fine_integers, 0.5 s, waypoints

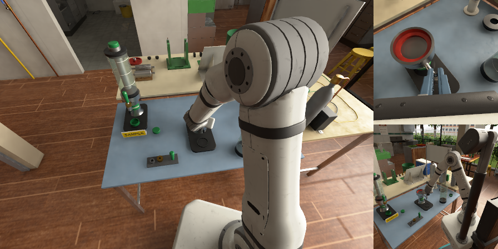R 525 219 962, 68 -10 -73, -14 -99 1, 7. Base. Camera -2 170 1544, 63 17 -76, 26 -96 0
52456,21858,96188,28650,-1976,11285,738,0,0,0

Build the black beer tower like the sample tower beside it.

52460,21861,95469,28649,-1976,11285,0,22,-2,-4
